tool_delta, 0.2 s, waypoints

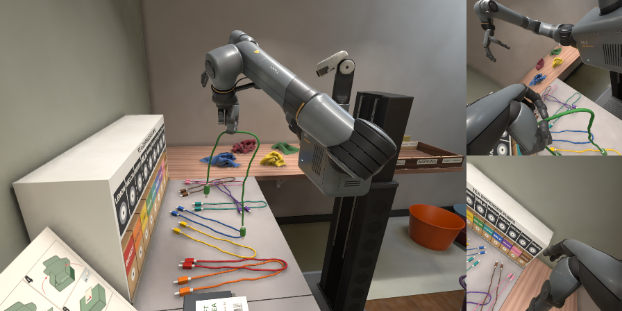R -77 64 1198, 0 100 1, -99 0 -12, 96, tips 17 -13 122, 29 106 123, 6 107 125, -18 107 121. L -4 181 718, 0 100 0, -4 0 -100, 0, tips 18 -33 107, 24 -50 109, 6 -44 65, -13 -42 58. Base. Camera 567, 0 33 94, 100 -1 0

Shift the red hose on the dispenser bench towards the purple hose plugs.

R500500500500500500500t500500500i500500500m500500500r500500500 L476465503500500508501t500496499i500505497m500500500r500500500 B500500500
